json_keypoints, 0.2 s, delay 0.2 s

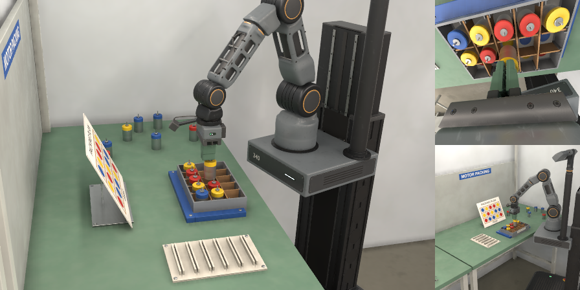R 418 20 132, 0 0 -100, -32 -95 0, 2. Base. Camera 1177 1202 770, -51 -76 -40, -84 54 3
{"arm": {"points": [417.9, 20.4, 251.8, 421.1, 30.6, 131.7, 413.9, 9.3, 131.8]}, "base": [0.0, 0.0, 0.000]}

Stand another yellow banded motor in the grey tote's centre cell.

{"arm": {"points": [417.8, 20.4, 236.0, 420.8, 29.7, 115.9, 414.2, 10.3, 116.0]}}
